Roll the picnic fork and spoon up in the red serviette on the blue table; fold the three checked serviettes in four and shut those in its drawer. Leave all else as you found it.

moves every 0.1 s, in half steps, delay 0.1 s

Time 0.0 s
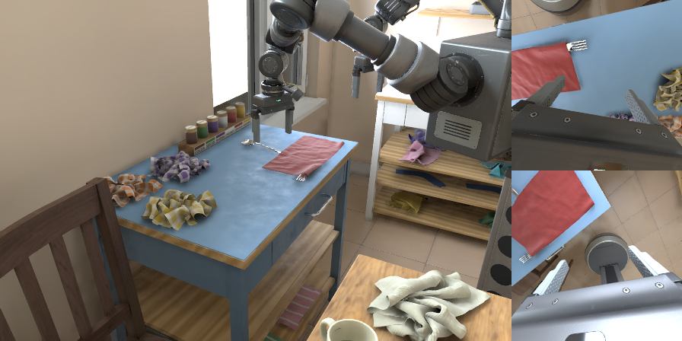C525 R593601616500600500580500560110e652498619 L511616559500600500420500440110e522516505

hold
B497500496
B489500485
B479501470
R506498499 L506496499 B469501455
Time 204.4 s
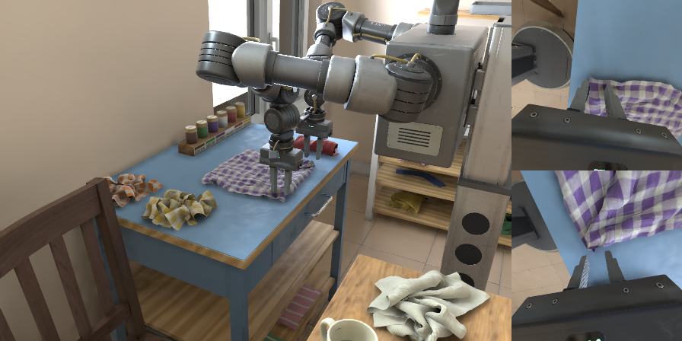C525 R546649592500600499413500550030e563545641 L516647530500600500413500550030e481546492

R500522498 L508528497
R500514500 L506518497
hold
hold
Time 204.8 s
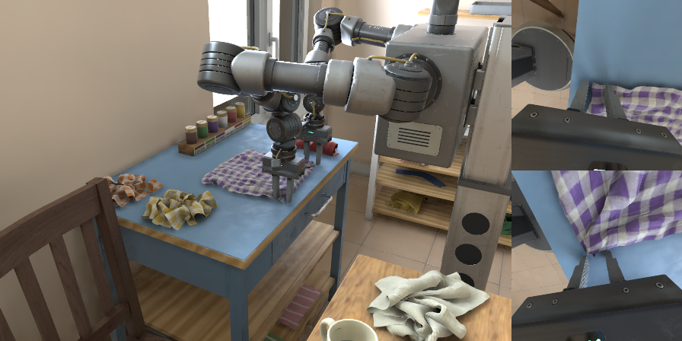C525 R547653592501600500414501550030e562549640 L517653529500600499413500550030e481551494

hold
hold
R500502500
L500502502
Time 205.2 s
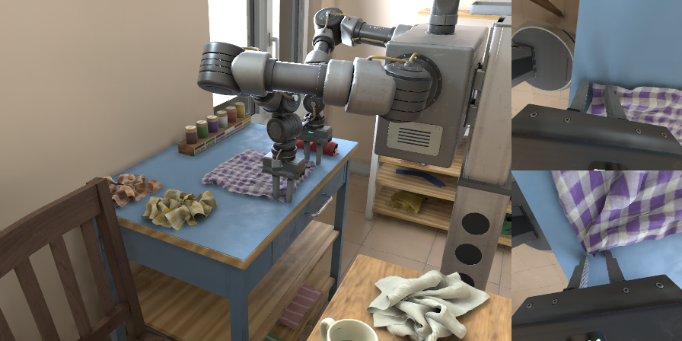C525 R547653592501600500414500550030e562549640 L518653529500600500413500550030e481551494

R500502500
R500502500 L500504500
R500504500
R500504500 L500502500
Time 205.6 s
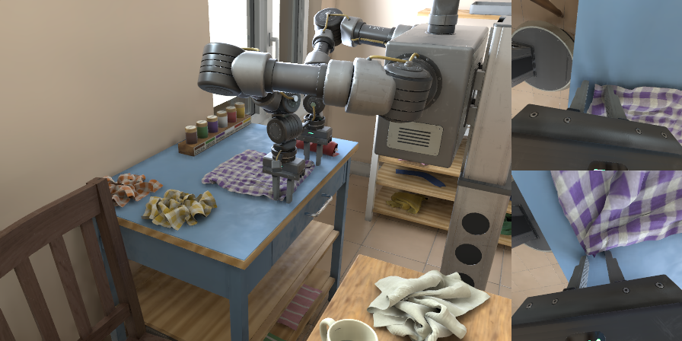C525 R547654592501600500414500550030e562549640 L518653529500600500413500550030e481552494

L500504500
R500502500500500500494 L500502500500500498494
hold
R502502498500500500489 L498502500500500500488
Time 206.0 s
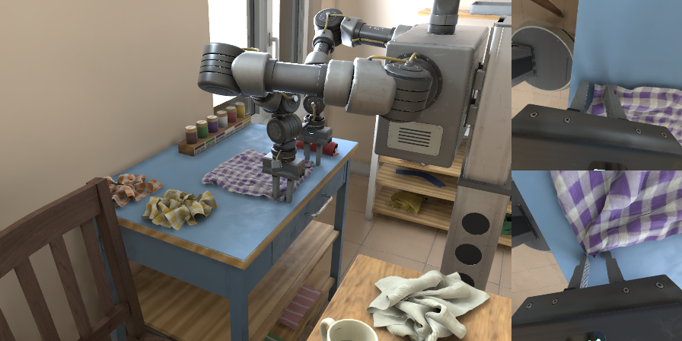C525 R547654592500600500414500550024e562550640 L518653529500600500413500550029e481552494

L498502500
R504502497500498500495 L498502500500500500494
hold
R502502500500500500494 L500502500500500498494
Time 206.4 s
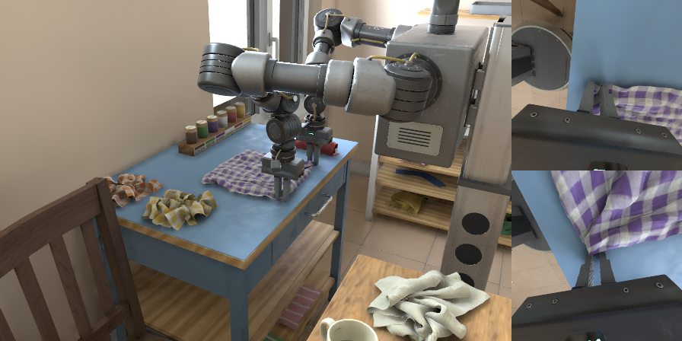C525 R547654592500600500413500550012e562550640 L517653530499600500413499550012e481552493

R502502500500500498494 L498502500500502498494
R500504500500500500495 L500502500500502500495
hold
R500502500
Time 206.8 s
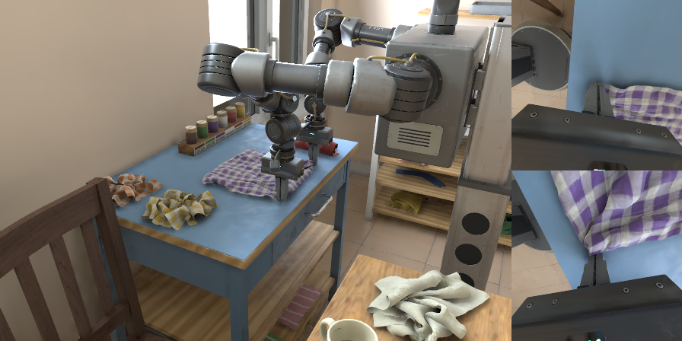C525 R547654592500600500413500550002e562550640 L517653530500600500414499550002e480552493

L500504500
hold
L500502500
hold
R500504500
hold
R500502500
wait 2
R502480498 L498480498
R505458495 L497460494500498498500
R507446495 L497450494
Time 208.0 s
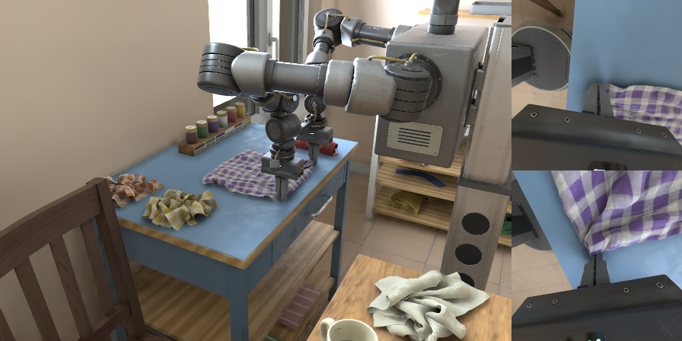C525 R547653592500600500413500550002e562549640 L516652530500600500414500550002e481551493

R507450493 L499452494
R504470497 L497468496
R500490500
R500500500
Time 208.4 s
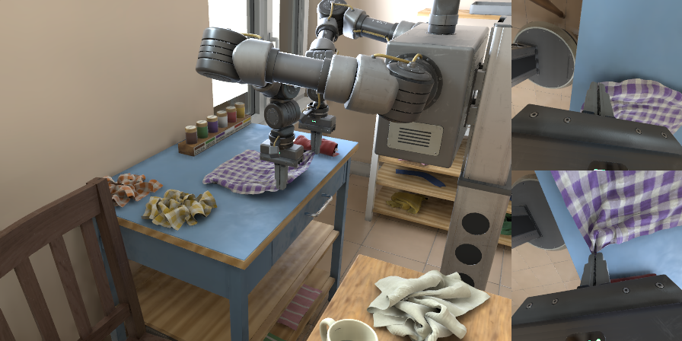C525 R548643591500600500413500550002e564541640 L516643529500600500413500550002e481543489

hold
hold
L502500500
hold
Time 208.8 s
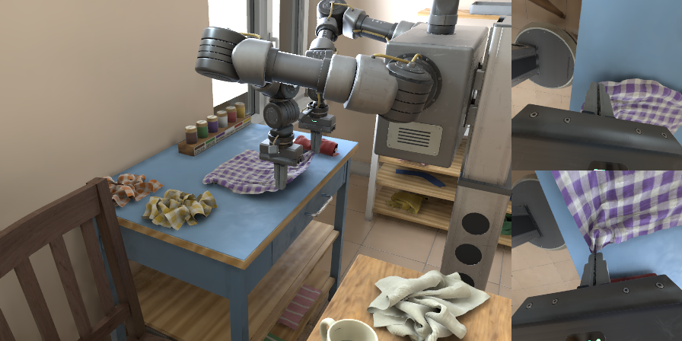C525 R548643591500600500413500550002e564541640 L516643528501600500413500550002e481543489

R500500502
R503500504 L497500496
R503500504500502500500 L497500494
R503500504 L497500494
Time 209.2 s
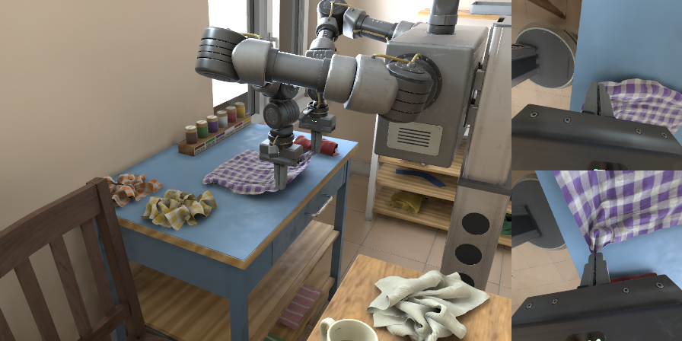C525 R549643591500600500413500550002e564541640 L516643528501600500413500550002e481543489

R505500503 L497500494
R505500503 L497500494
R505500503 L497498494
R503498506
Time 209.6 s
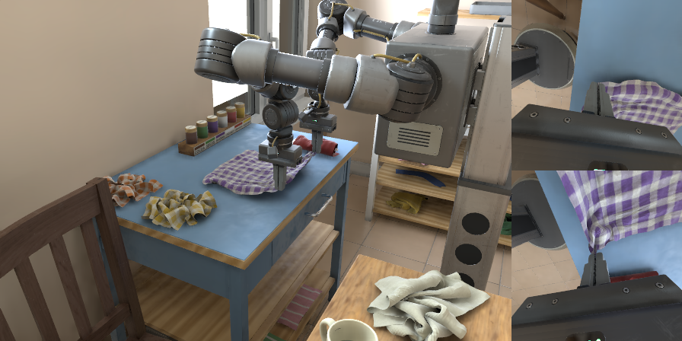C525 R549643592500600500414500550002e564541641 L515643527501600500413500550002e480543487

R503498506 L499500496
R505500505 L497500494
R505500503 L497500494
R503500504 L497500494498502500500
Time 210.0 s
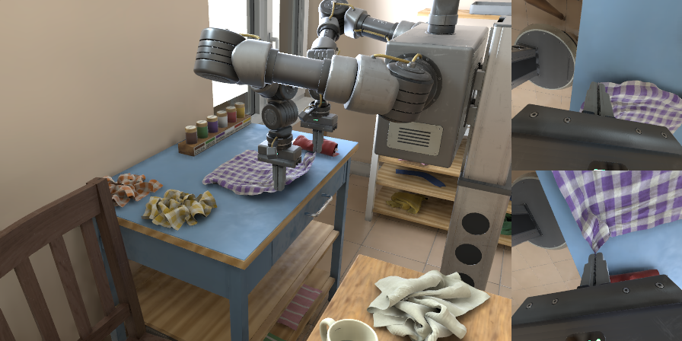C525 R550643593500600500414500550002e565541642 L515643526500600500413500550002e480543486

R503500504 L497500494
R505500503 L497498494
hold
L500500498
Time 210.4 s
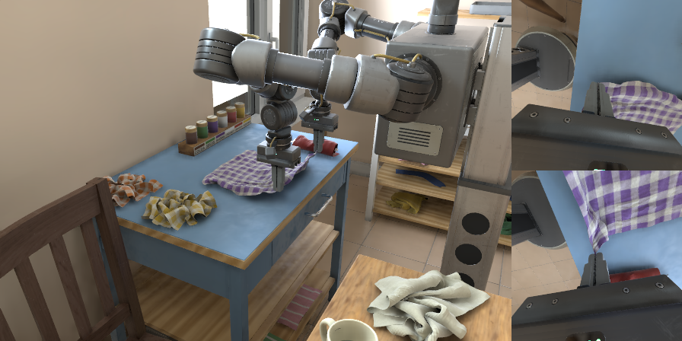C525 R551643594500600500414500550002e566541643 L514643525500600499414501550002e480543485

hold
R500500502
hold
R496490503 L494490503
R489474506 L485474508
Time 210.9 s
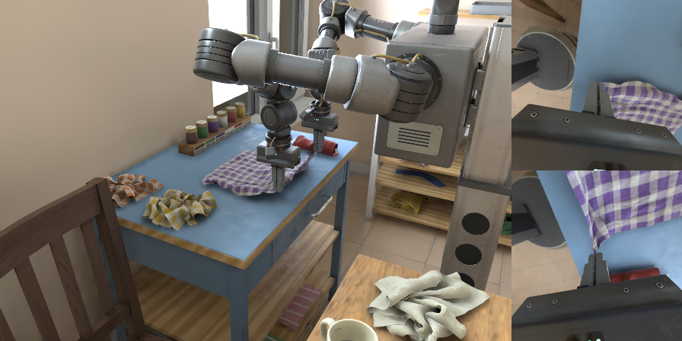C525 R551643594500600500414500550002e566541643 L514643525500600499414501550002e480543485

R483462507e510466502 L478462512502500500500
R481460509e512462502 L476460512
R481460509498500500500e514464502 L476460512
R481462509 L476462514500498502500
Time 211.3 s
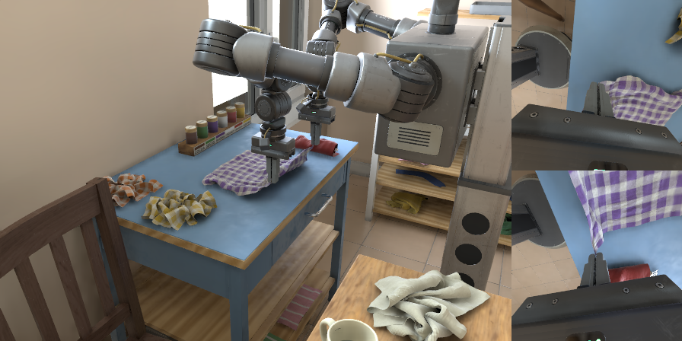C525 R548636595500600500414500550002e568535643 L510636527501600500414500550002e481537482

R476466512500498500500 L472464516e510466496
R465472520 L465472522
R459476525 L457476525
R455478525 L455478525
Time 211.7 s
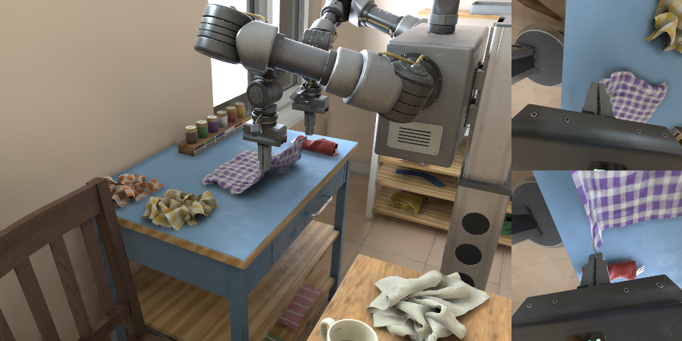C525 R542628598500600500413500550002e571529644 L503628530500600500413500550002e482531481

R455478525 L455476525
R457476525 L457476525
R459486525 L459486525
R461502524 L461500522
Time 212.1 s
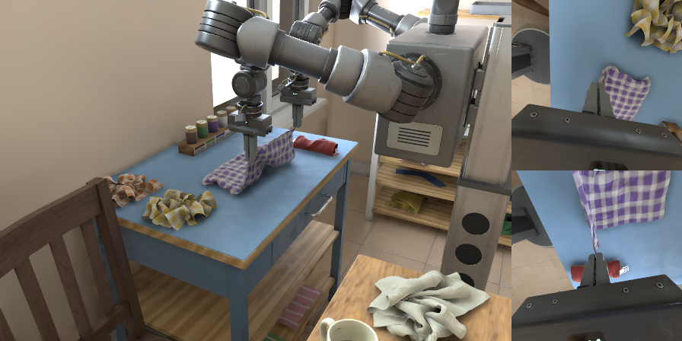C525 R534624603500600500413500550002e571527643 L495624535500600500413500550002e483529481

R463510522 L461510522
R463512522e488506490 L463512520
R463512520 L463512520
R463510522 L463510522
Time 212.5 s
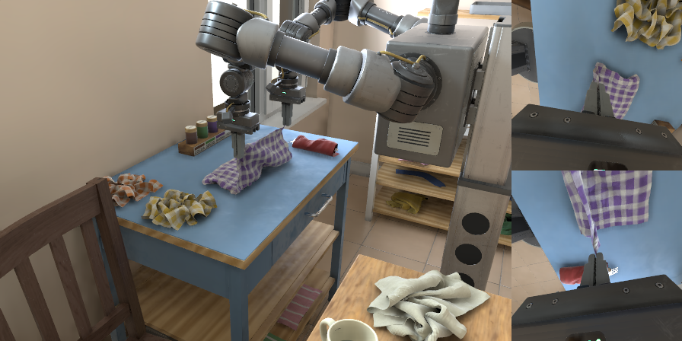C525 R524625609500600499413501550002e569528642 L485625541500600500413500550002e483530485

R463510522 L463512522e501508522
R463512522 L463512522e504504526
R472510516 L472508516
R487504506
